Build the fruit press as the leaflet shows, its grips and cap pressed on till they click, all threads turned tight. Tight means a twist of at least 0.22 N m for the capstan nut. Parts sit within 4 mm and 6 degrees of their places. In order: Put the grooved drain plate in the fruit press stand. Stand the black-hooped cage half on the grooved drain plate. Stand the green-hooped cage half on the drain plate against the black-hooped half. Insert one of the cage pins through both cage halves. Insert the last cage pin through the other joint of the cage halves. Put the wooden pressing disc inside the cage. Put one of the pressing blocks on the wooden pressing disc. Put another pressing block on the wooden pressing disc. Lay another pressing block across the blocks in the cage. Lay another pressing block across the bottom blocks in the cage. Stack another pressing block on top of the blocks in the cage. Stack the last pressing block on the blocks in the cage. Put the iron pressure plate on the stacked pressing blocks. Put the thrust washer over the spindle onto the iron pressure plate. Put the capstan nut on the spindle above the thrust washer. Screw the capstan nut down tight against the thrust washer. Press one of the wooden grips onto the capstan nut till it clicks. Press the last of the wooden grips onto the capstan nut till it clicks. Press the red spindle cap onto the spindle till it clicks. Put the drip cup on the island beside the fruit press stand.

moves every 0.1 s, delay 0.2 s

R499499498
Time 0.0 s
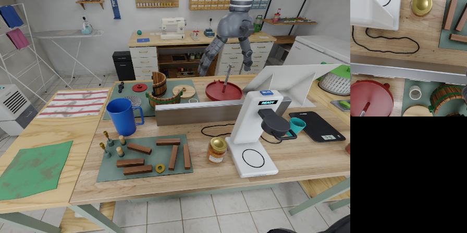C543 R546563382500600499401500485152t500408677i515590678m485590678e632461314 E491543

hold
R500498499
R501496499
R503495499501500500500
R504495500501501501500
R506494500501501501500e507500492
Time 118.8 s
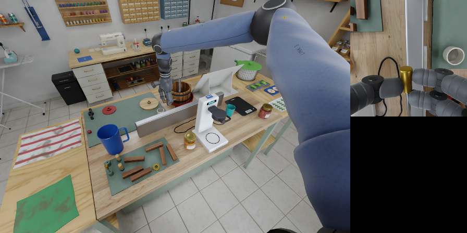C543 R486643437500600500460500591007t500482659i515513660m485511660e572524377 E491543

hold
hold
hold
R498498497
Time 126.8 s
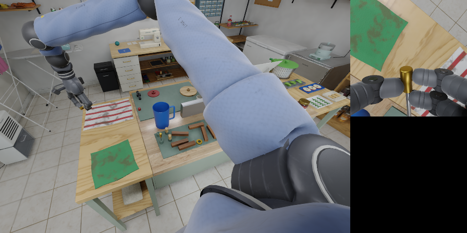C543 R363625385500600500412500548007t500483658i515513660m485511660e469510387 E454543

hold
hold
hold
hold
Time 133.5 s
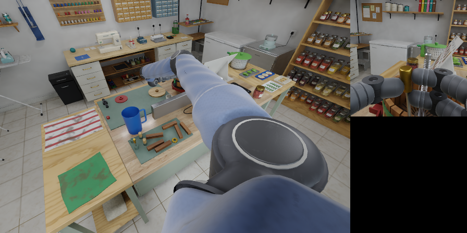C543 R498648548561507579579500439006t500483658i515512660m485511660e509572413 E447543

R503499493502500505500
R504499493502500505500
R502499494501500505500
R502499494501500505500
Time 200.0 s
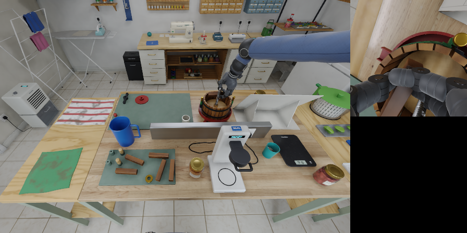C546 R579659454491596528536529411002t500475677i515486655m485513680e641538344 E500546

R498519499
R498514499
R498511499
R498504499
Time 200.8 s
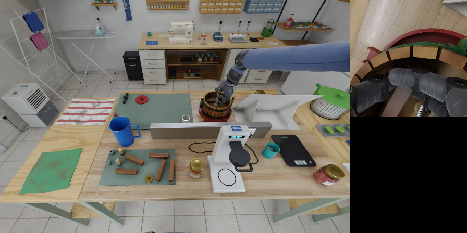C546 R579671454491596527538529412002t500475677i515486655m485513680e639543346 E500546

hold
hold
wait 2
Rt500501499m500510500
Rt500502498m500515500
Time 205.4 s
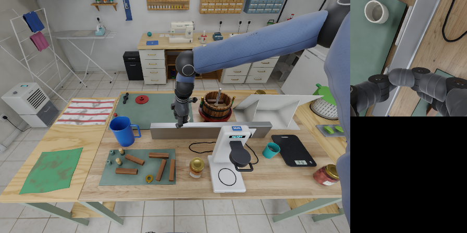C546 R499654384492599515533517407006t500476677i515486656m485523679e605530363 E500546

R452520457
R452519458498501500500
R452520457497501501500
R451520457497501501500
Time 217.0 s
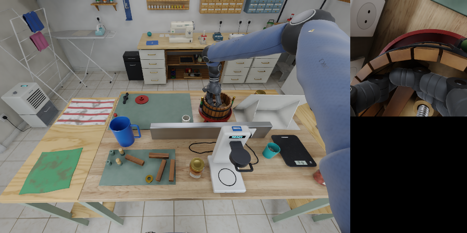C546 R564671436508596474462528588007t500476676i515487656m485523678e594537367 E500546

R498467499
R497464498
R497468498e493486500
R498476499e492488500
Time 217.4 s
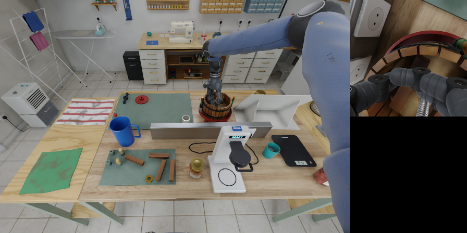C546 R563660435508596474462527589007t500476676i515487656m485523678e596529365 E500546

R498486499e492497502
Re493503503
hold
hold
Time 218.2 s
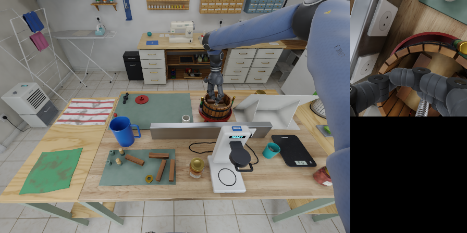C546 R564655435511596474457528586007t500476676i515487656m485523678e594525365 E500546

R503510498500490499500
R504509498500490499500
R504509498500490499500
R503509498499490499500
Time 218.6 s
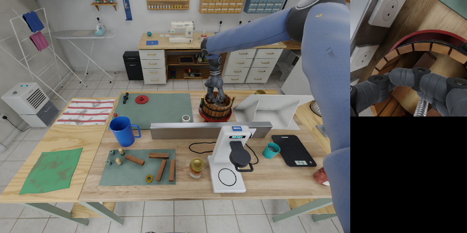C546 R566661435516595475444530577007t500476676i515487656m485523678e592527366 E500546

R501508498500493500500
R500508499500497500500
R500510499500499500500
R499512499
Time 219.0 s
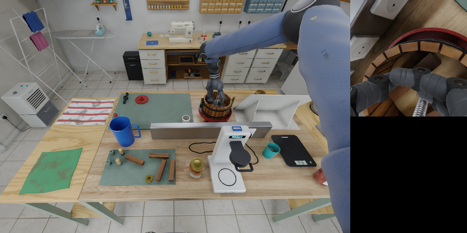C546 R567664435518595476438530572007t500476676i515487656m485523678e591529367 E500546

R499508498
hold
R499498496
R499498494
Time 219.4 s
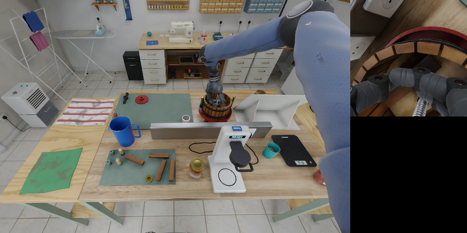C546 R567668435518595476438530572007t500476676i515487656m485523678e591531367 E500546

R499498495e496501501
hold
hold
R499497499
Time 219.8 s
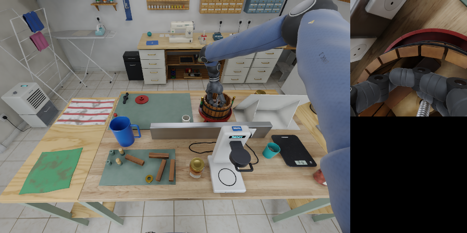C546 R567668434518595476438530572007t500476676i515487656m485523678e591530367 E500546

R499489499
R498479500501500500500
R493467506503500501500
R488462513505500503500
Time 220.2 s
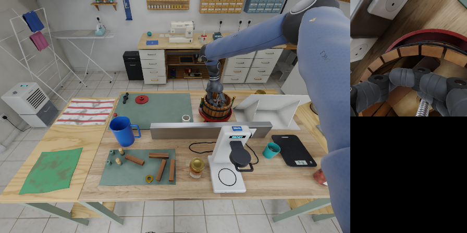C546 R567664434518595476438530572007t500476676i515487656m485523678e592527366 E500546

R481463521507500506500
R478468526508500507500e499489498
R480477523507500506500
R485484516505500504500
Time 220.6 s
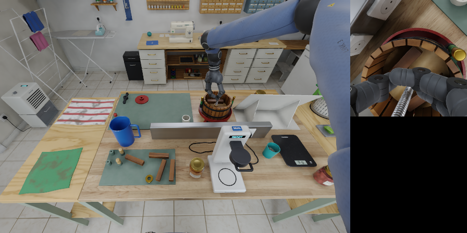C546 R560650443511598485436518575007t500476676i515487656m485523678e594519364 E500546

R492491508503500502500
R497495502502500501500
hold
hold
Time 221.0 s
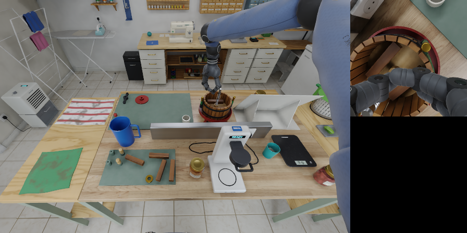C546 R556646448508599490435512575007t500476676i515487656m485523678e594518363 E500546

hold
R494491492500499500500
R489485484500497500500
R480491469501494500500
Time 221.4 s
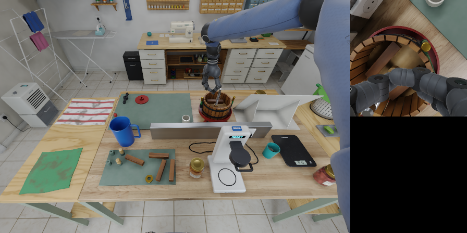C546 R556645447507599490435512575007t500476676i515487656m485523678e595517363 E500546

R471504456501491500500e509493495
R466512449501489499500
R465513449501488499500
R464514447500488500500e502501500
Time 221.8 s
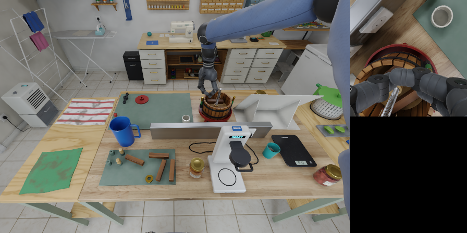C546 R545645432509599493426511567007t500476676i515487656m485523678e600512360 E500546

R464514447500489501500e499501501
R464513447500489501500e496502502
R464513446500488500500e492505504
R463513447501488500500e488506506
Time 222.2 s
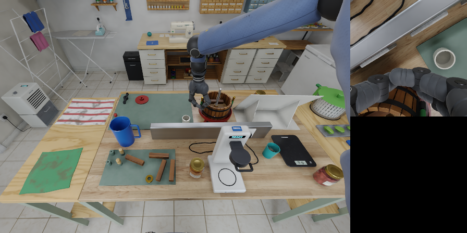C546 R531652410510599497416511553007t500476676i515487656m485523678e600511360 E500546

R464513448501489500500e486506507
R464513447500488501500e482506507
R465514447500488501500e479508508
R465513447500489500500e476509509
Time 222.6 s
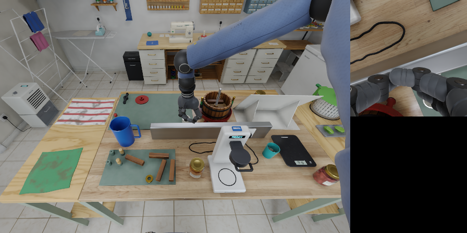C546 R516658388511599501408510538007t500476676i515487656m485523678e593512362 E500546

R465513447500489500500e471511510
R465513448501488501500e468510509
R465513448501488501500
R465513447500489500500
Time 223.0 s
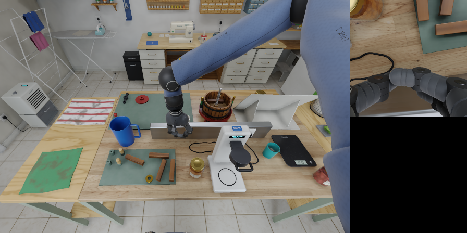C546 R501664366510599504403509521007t500476676i515487656m485523678e579515366 E500546

R465514447500489500500e456516509
R465514447501488501500e453515507
R466516449501488501500e450518505
R472523457500491501500e456525504
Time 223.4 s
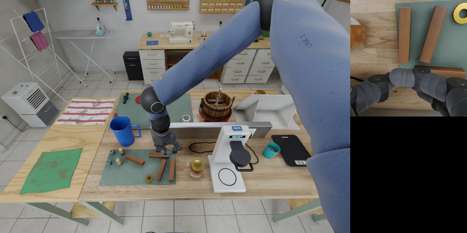C546 R486671341509599507400509502007t500476676i515487656m485523678e559521370 E500546

R478530467500493501500
R488530482
R496524493
R499512499
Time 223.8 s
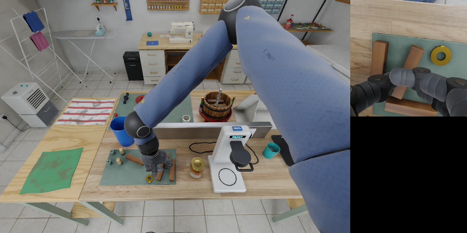C546 R479682330508599509401508494007t500476676i515487656m485523678e543533372 E500546

hold
R499499498
R499499498
hold
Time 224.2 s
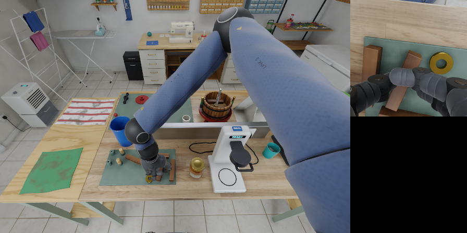C546 R478685330507599508400508494007t500476676i515487656m485523678e542536372 E500546

hold
R499500500
hold
hold
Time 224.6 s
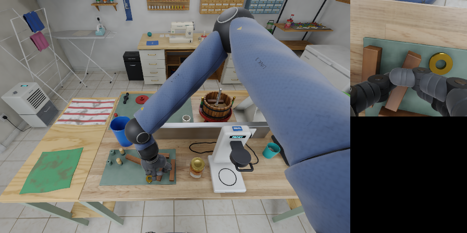C546 R478686330507599508400508494007t500476676i515487656m485523678e543536372 E500546

hold
R499499499t500490500m500496500
hold
hold
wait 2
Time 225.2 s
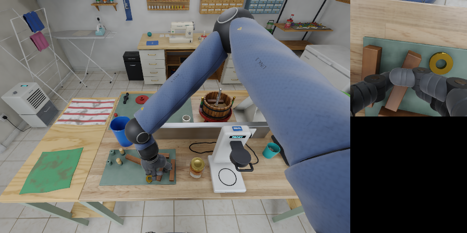C546 R478686330507599508400508494014t500467677i515487656m485520678e543536372 E500546

hold
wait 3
R499509500500499500500
R499519501
R499521501e497516501
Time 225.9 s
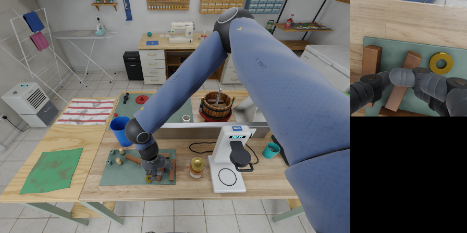C546 R478687330507599508400508494015t500466677i515487656m485519678e543537372 E500546

R498515500e495511500
R499508498e498507500
Re502504500
hold
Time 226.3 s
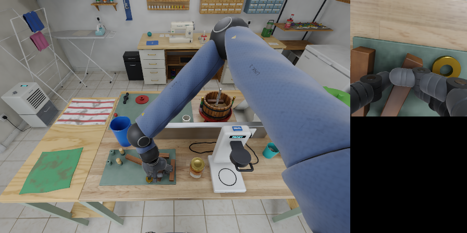C546 R478694331507599508401508493015t500466677i515487656m485519678e541543372 E500546

Ri500499499
Rt500510500i500499500m500492500
hold
hold
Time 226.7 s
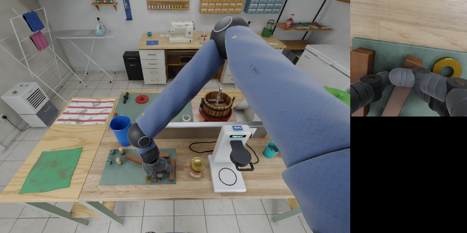C546 R478693331507599508401508493012t500468677i515486656m485518678e541542372 E500546

Rt500505500m500495500
Rt500507499m500492499
Rt500509499m500489498
Rt500511497m500487496
Rt500513496m500485494
Rt500514495m500484492
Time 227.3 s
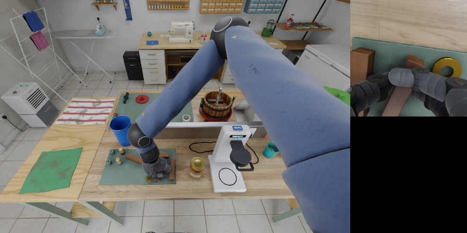C546 R478693331507599508401507493003t500474678i515486656m485513680e541541372 E500546

R499500499500500499500t500515494
hold
hold
hold
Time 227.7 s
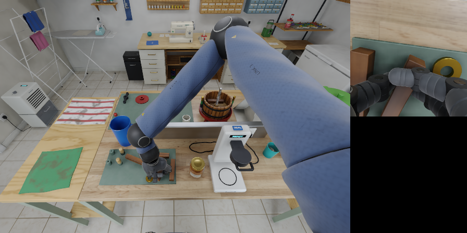C546 R478693331508599508401508493002t500476677i515486656m485514679e540541372 E500546

R499487499
R500473500
R505460505500499500500
R511454512500499499500e526459497
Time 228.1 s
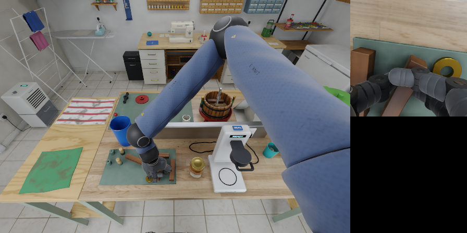C546 R478690331508599508401508493001t500476677i515486656m485514679e542537372 E500546

R525459525500498498500e537460495
R535469537499497497500e548467494
R541476543499497496500e553472493
R542476545499497496500e552474491
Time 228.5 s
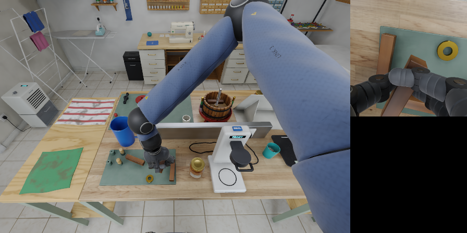C546 R486674339509599509401510491001t500477677i515486656m485514679e557522371 E500546

R541477544499497496500e547475489
R540476543500497496500
R540476543500497496500
R541477543500497496500
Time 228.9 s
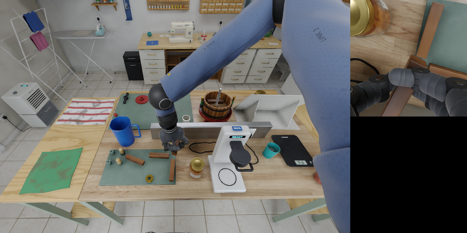C546 R506663360513599507402514485001t500477677i515486656m485514679e577510365 E500546

R541477543500496496500e533481486
R541476543500496496500e531484486
R541475544500497496500e537498488
R541476543500497496500e535502489
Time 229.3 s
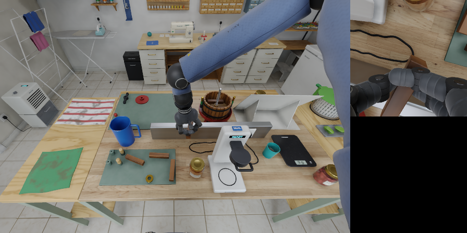C546 R522655377517598507404518480001t500477677i515486656m485514679e593503359 E500546

R542476544501497495500
R540476543501496495500
R540476543500496496500
R540475544501497496500e512489490
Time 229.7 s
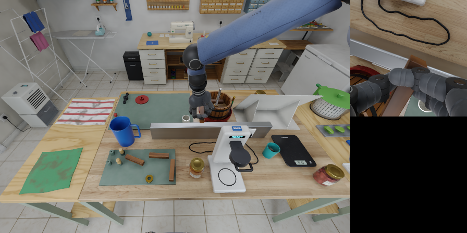C546 R542644398522597507406523475001t500477676i515486656m485514679e605500354 E500546

R541476543501497496500
R541476543501496495500
R539479540501497495500
R536484539501497496500e499499500
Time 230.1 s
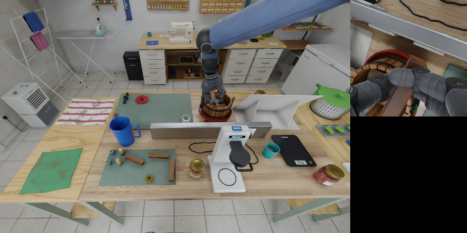C546 R558635415525596508408527471001t500477676i515486656m485514679e610496350 E500546

R533496535501497497500e497505504
R528508531501497497500e497514508
R520522522501498497500e503531513
R512532514e506539514
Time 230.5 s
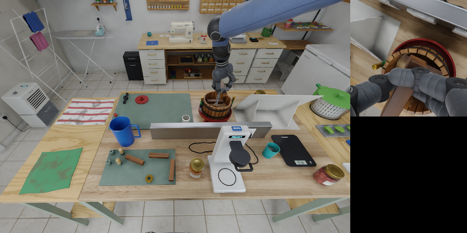C546 R575632432529595509411531466001t500477676i515486656m485514679e610497350 E500546

R506537506
R501536501501499499500
R498530499e502530510
R497523498e507531507
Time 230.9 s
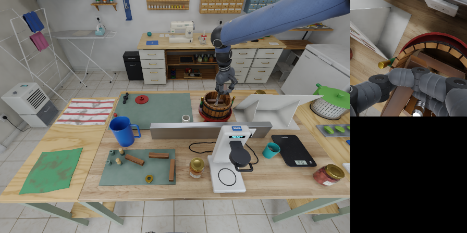C546 R579645437531595510412532466001t500477676i515486656m485514679e611510355 E500546

R498513498e507524504
R499504498e503512502
hold
hold
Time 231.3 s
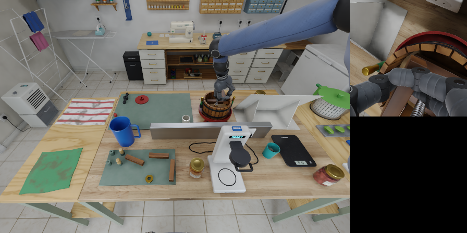C546 R579654436531594510412533465001t500477676i515486656m485514679e613518356 E500546

hold
hold
R498498499
hold
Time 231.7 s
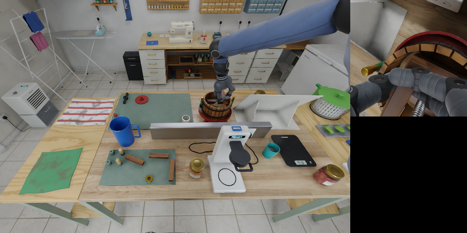C546 R579654437531594511412533465001t500477676i515486656m485514679e613518356 E500546

hold
hold
R500509501500499500500
R501521503499498500500
R502526503499498500500
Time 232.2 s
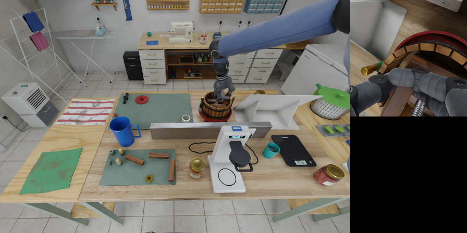C546 R579655437531594511412533465001t500477676i515486656m485514679e613519357 E500546

R501521502
R500515500
R499509498
R499503498
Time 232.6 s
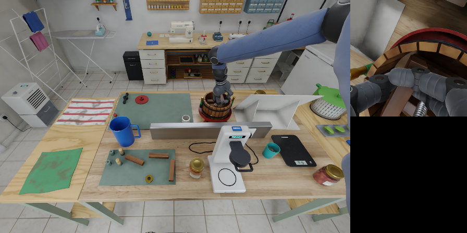C546 R580665438531595510413532463001t500477676i515486656m485514679e612526359 E500546

hold
hold
hold
Rt500484500m500504500
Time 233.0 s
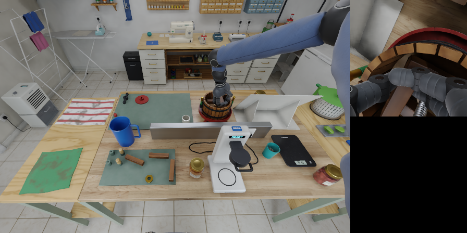C546 R580667438531595510413532463001t500477676i515486656m485514679e612526359 E500546

Rt500479499m500506500
Rt500479498m500507500
Rt500490499m500504500
Rt500504501m500499500
Rt500509502
